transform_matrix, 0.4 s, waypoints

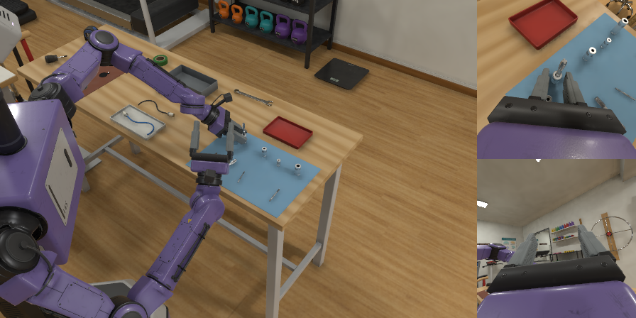R 503 116 282, 19 72 66, 97 -25 0, 80. L 600 354 29, 74 -11 -66, -14 -99 1, 30. Camera 490 -774 1030, 6 71 -70, 99 -11 -3
right matrix: -0.162 0.969 0.186 0.503 -0.644 -0.246 0.724 0.116 0.747 -0.002 0.665 0.282; gripper: 0.080
left matrix: 0.656 -0.136 0.743 0.600 -0.086 -0.991 -0.105 0.354 0.750 0.005 -0.661 0.029; gripper: 0.030

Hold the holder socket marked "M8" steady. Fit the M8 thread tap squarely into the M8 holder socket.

right matrix: -0.162 0.969 0.186 0.503 -0.645 -0.246 0.724 0.116 0.747 -0.002 0.665 0.282
left matrix: 0.657 -0.137 0.741 0.595 -0.086 -0.991 -0.106 0.354 0.749 0.007 -0.663 0.033
